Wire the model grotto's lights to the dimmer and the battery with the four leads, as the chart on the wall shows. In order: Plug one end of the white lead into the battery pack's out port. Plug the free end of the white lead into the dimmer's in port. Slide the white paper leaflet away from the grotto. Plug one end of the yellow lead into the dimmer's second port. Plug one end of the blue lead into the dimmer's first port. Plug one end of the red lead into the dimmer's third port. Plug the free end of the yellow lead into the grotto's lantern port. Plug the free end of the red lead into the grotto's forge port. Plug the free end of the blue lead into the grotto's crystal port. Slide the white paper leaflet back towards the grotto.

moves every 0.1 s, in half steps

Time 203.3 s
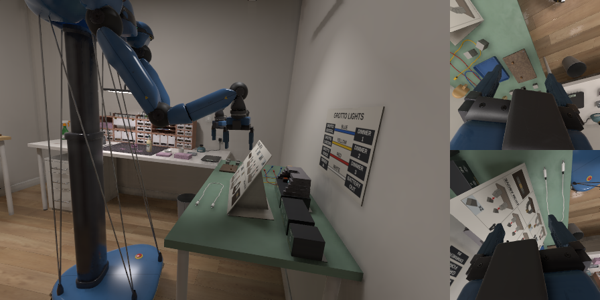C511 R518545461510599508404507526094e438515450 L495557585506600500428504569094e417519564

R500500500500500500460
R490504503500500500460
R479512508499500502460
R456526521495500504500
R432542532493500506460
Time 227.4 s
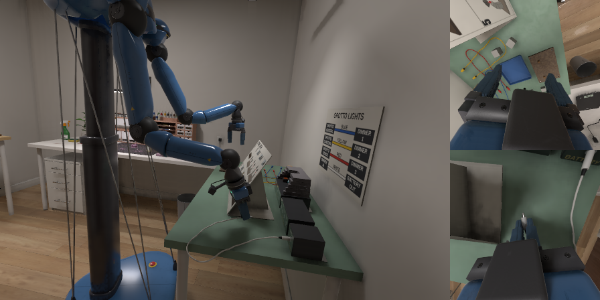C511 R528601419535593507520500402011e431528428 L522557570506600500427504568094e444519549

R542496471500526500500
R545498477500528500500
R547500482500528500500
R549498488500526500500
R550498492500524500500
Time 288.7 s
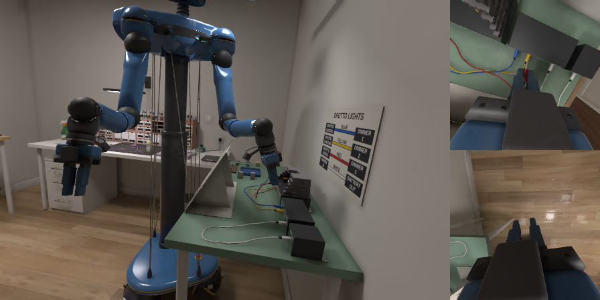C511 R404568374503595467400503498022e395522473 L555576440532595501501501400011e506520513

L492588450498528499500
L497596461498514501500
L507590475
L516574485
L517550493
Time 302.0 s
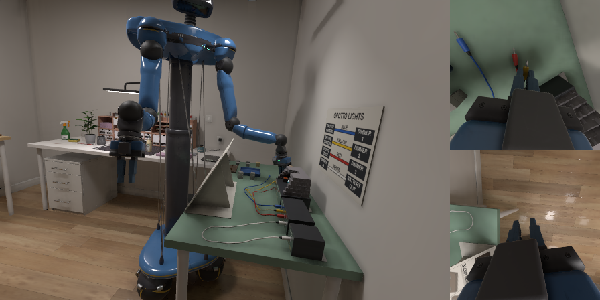C511 R426569401506595468401502488022e406522498 L596599540522597505561490421010e514527574

L436434493503508503500
L432440486505512503500
L433444477505514505500
L437444470505516505500
L442446458505518505500
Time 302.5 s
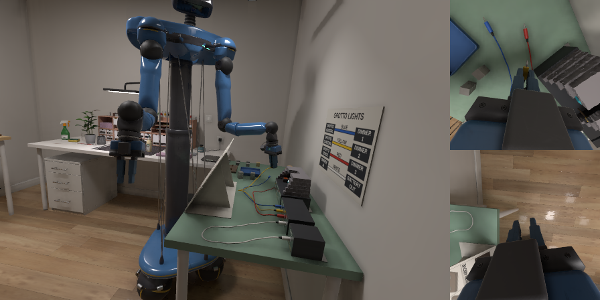C511 R426568401506595468401503488022e406522498 L577581534520598506551495414010e503529579

L450450448505522503500
L460456439503528503500
L466462431503532503500
L472468425502534501500
L478476423502536501500
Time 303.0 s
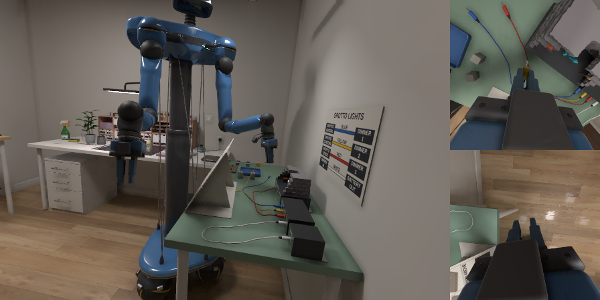C511 R426568401506595468401503488022e406522498 L567570516520598504524499403010e504528574

L481486420502534501500
L483496418501532502500
L485508417501528502500
L485522417500522500500
L484538421498518501500
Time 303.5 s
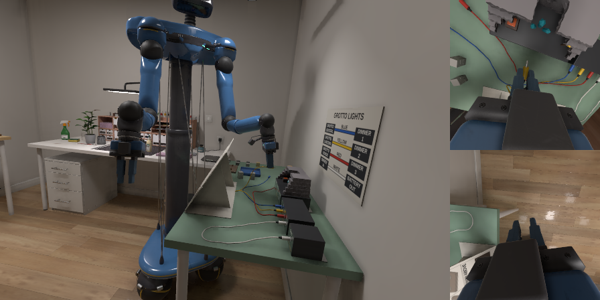C511 R426568401506595468401502488022e406522498 L563573493520598501498501400010e509525562

L484550428498514501500
L486560435498512501500
L488568443498510499500
L493574452498508499500
L501576460500508500500
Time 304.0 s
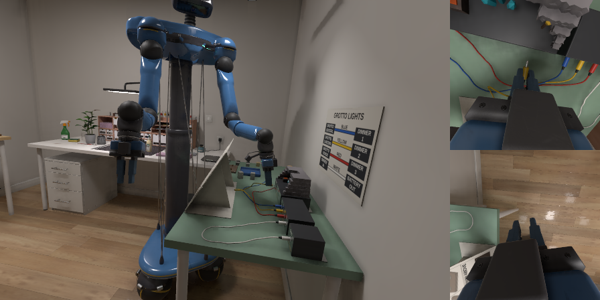C511 R426568401506595468401503488022e406522498 L560591477520598498488501401010e512520550

L509568473
L516556485498502499500
L515538496
L511520501
L506508500
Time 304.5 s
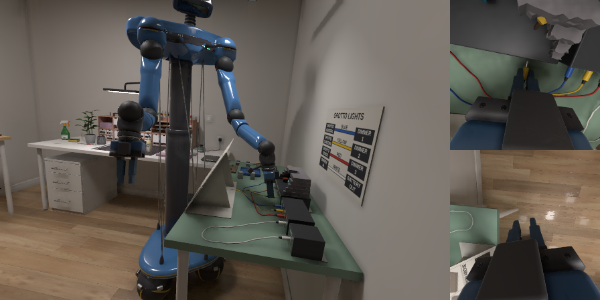C511 R426569401506595468401503488022e406522498 L563603474520598497486500401010e517515542

hold
hold
hold
hold
L502500501
L506498500
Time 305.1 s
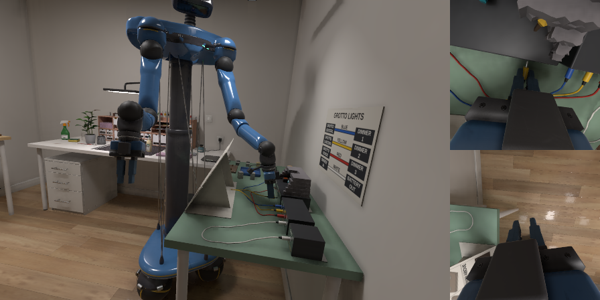C511 R426569401506595468401503488022e406522498 L563603474520598497486500401010e517515541

L510498499
L510498499
L512498497
L512498497
L512500499
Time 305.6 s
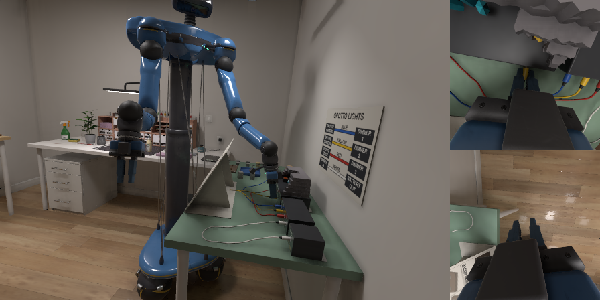C511 R426568401506594468401503488022e406522498 L566602474520598498486500401010e519513539

L512500499
L514500498
L516500498
L518500497
L520500496
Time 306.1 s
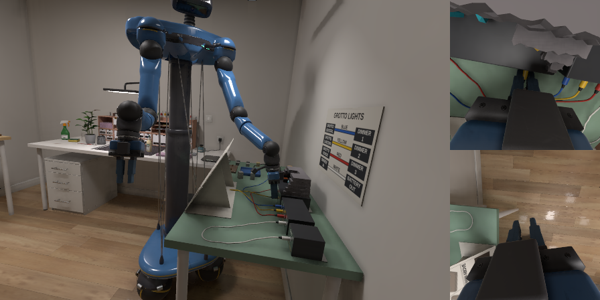C511 R425568402507594468401503488022e406522498 L567603473519598498486500401010e521511538

L524500495
L524500495
L522500496
hold
L522500496
hold
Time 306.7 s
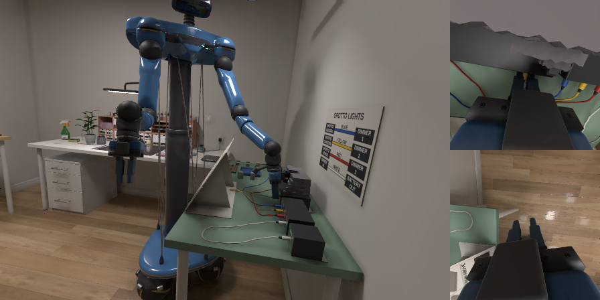C511 R425568402507594468401503488022e406522498 L568603473518598498486501401011e523510536

hold
L508500498
L496500501
L494500502
hold
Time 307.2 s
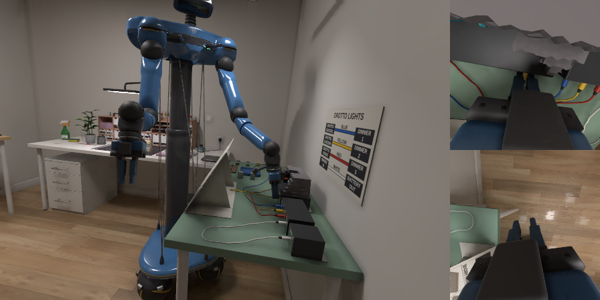C511 R427569401506595468401502488022e407522498 L568603473520598497486500401010e520512539

hold
hold
L498498501500500500500 B500500500
hold
hold
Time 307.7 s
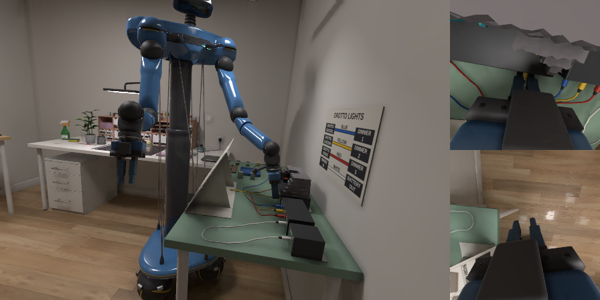C511 R426569401506595468401503488022e407522498 L568603473520598497486500401010e521512539

hold
L498498501500500500514
L498498501500500500512
hold
hold
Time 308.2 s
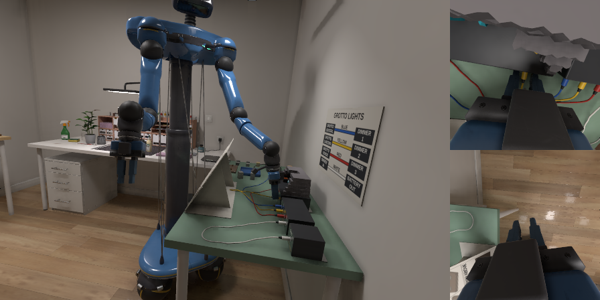C511 R426569401506595468401503488022e407522498 L568602473520598497486500401024e521512539

hold
L496492501
L492480500
L487458504
L484436509
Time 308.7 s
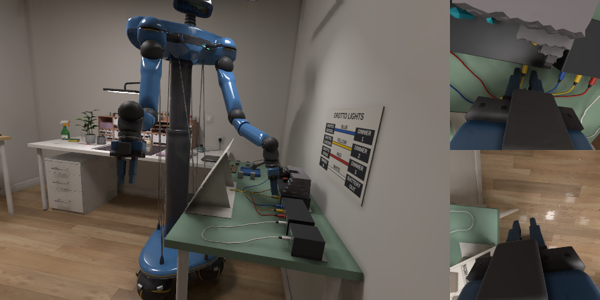C511 R426569401506595468401503488022e407522498 L566598473520598497486500401022e518515542

L485420527501492502500
L487410548502484501500
L495420570502478499500
L502440589499472498500
L510462599499464498500
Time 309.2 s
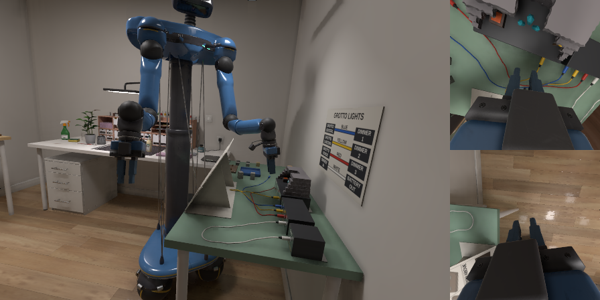C511 R426569401506595468401503488022e407522498 L564576491521598500505499400022e511523557

L516478601499460498500
L523490602498460499500
L529496602498460499500
L535500600498460499500
L540504597498458499500
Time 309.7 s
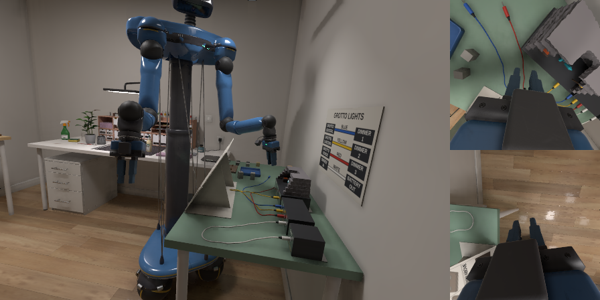C511 R426568401506595468401503488022e407522498 L572574518521598505542496409022e506528572

L547508593495458497500
L551514590493458498500
L553524585493458498500
L555534578493460498500
L555552568493464498500
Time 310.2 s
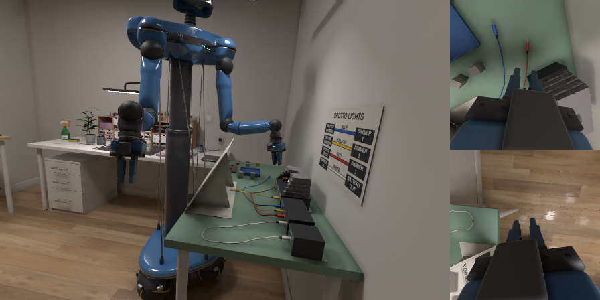C511 R426568401506595468401503488022e407522498 L586580541520598506573490432022e505529578

L553572556494470500500
L544576539496478499500
L534570526498486499500
L523554514498492499500
L514534506
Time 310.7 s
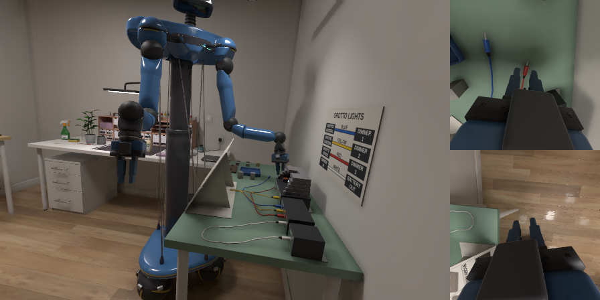C511 R426568401506595468401503488022e407522498 L595597549518598505582488445022e512528578

L507516502
hold
L500500500
hold
hold
L499500496500500500493
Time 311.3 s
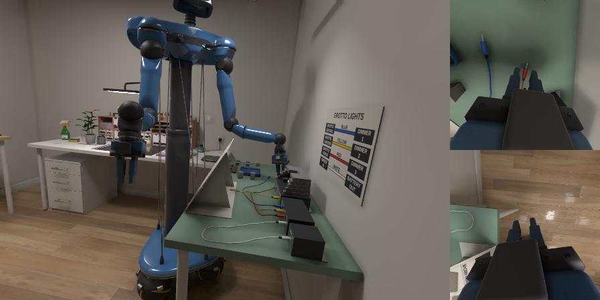C511 R426568401506595468401503488022e407522498 L596599550519598505582487445022e512527578

L500502492
L500508485
L499516482500502500500
L498524484
L499530490500502500500
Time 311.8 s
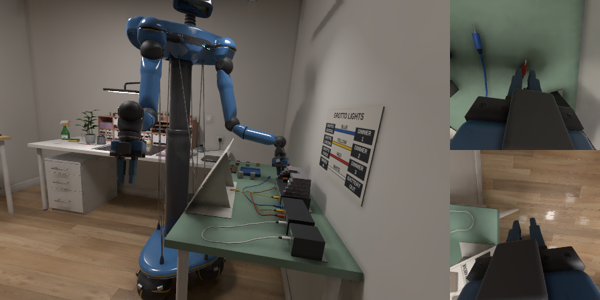C511 R426569401506595468401503488022e407522498 L596604546519598505582487444015e514527576

L501530496
L499526498
L498518501
L498510501500500500485
L500504500
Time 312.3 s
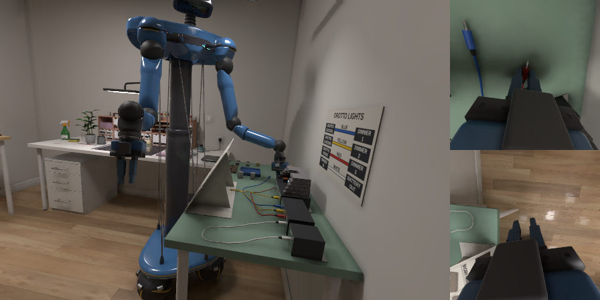C511 R426568401506595468401503488022e407522498 L595609545519598505582487444015e516526575

hold
hold
hold
hold
hold
hold
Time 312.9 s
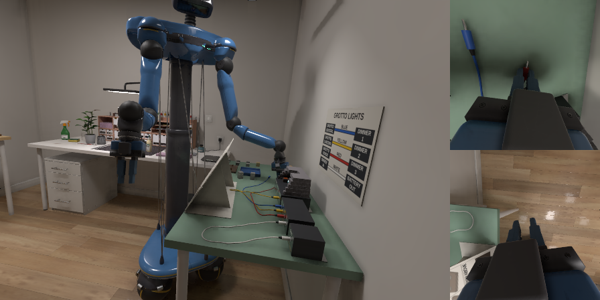C511 R426569401506595468401503488022e407522498 L596609545519598505582487444011e516526575

L499492502
L495482504
L490466503
L482450503
L473434501500502500500
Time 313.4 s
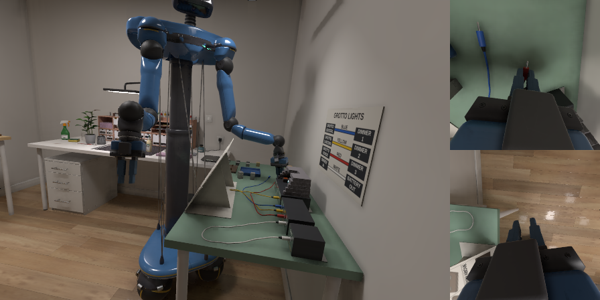C511 R426569401506595468401502488022e407522498 L593600546519598505582487444011e512527577

L462426498502506501500
L454426492505514505500
L448432486508522506500
L445440476508530506500
L447450467508536506500
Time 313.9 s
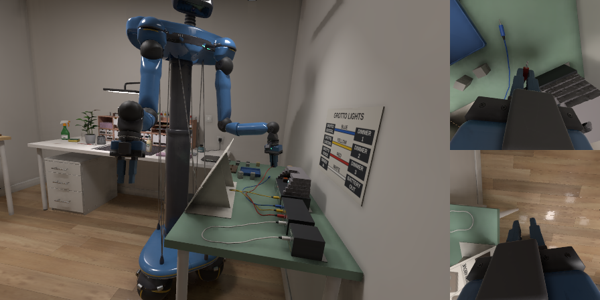C511 R426568401506595468401503488022e407522498 L579582542517598507569493428011e502529580

L451464460507546504500
L456478456507556502500
L465488456507564502500
L470496459506568500500
L473506456504566499500
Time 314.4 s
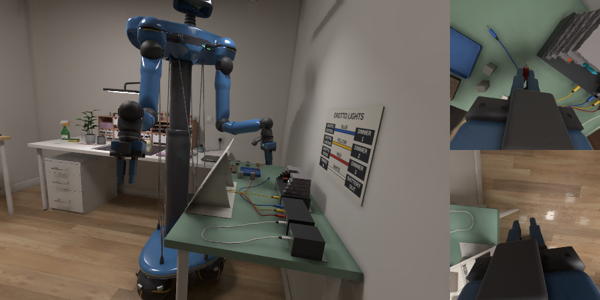C511 R426569401506595468401503488022e407522498 L569577530520598503519499402011e499529581

L476516451502560499500
L480536445501544504500
L488554443500528506500
L498568451500516506500
L506574461500510506500
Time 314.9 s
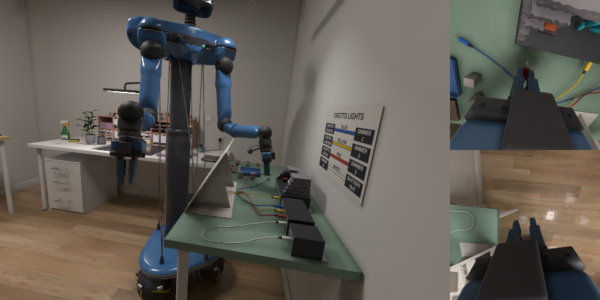C511 R426568401506595468401503488022e407522498 L566589517516599499488501401011e502529577

L512568476
L514556490498502501500
L510538497
L506522500
L502510501
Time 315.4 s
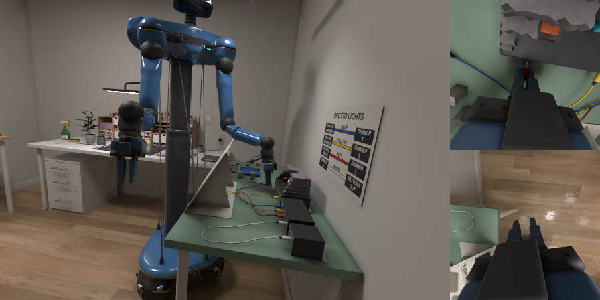C511 R426568401506595468401503488022e407522498 L568603514515599498486500401011e507528572

hold
hold
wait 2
L502498499
L506498500
L510498499
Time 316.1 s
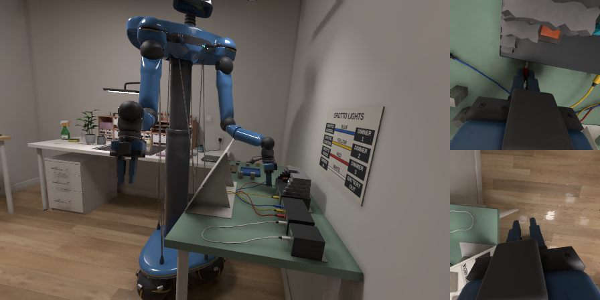C511 R426568401506595468401503488022e407522498 L569603514515599498486500401011e507528572

L510498499
L512498497
L512500497
L510500499
L510500499
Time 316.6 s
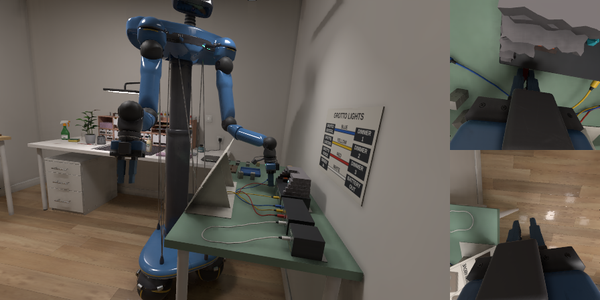C511 R426568401506594468401503488022e407522498 L572603513515599498486500401011e509527570

L512500499
L514500498
L516500498
L518500497
L520498496
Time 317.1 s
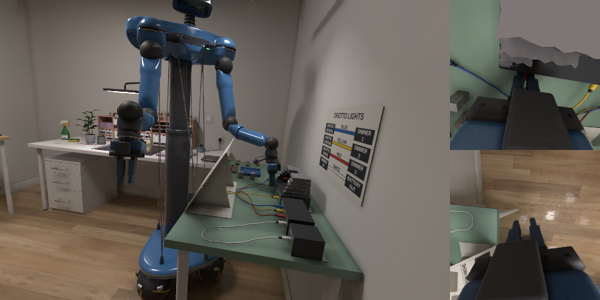C511 R426568401507594468401503488022e407522498 L574603513514599498486500401011e511526569

L522498496
L520498496
hold
hold
hold
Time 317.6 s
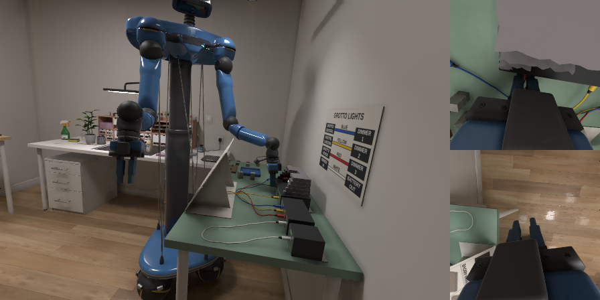C511 R425568401507594468401503488022e407522498 L574603513513599498486500401011e512526568

L506500498
L496498501
L494498502
hold
hold
